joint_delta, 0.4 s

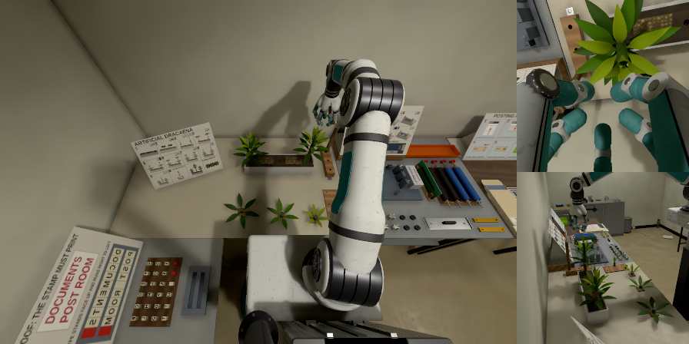R joints 10 51 65 -6 63 -33, 734 -136 383, 1 -9 -100, 90 43 -3, 35, tips 0 -27 145, 24 -8 144, 15 20 144, -15 21 144, -24 -8 144. Torso joints 866. Base. Head 0 57. Camera 14 186 1049, 54 0 -84, 0 -100 0

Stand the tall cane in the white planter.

R501527458446494353505t500498502i503498503m502504502r498503503l496498502 B500500500
